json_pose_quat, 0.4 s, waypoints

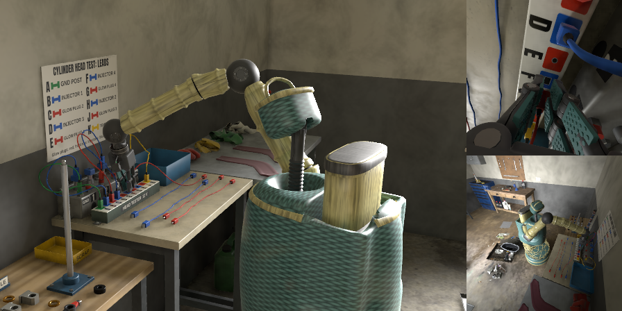R 755 -45 871, 7 -32 -94, 98 19 0, 13. Base. Camera -654 1433 1561, 52 -81 -27, -84 -55 2
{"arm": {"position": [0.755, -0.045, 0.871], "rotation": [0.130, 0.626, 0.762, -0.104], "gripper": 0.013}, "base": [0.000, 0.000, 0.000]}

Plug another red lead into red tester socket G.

{"arm": {"position": [0.756, -0.046, 0.867], "rotation": [0.131, 0.623, 0.764, -0.104], "gripper": 0.023}}
